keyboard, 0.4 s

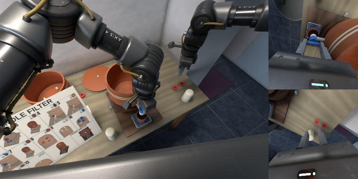R 244 526 456, 0 100 0, 29 0 96, 30. L 38 542 252, 0 100 0, -47 0 88, 43. Base. Head -7 57. Camera 718, 0 84 54, 100 0 0

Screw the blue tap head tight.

L> e48 x6
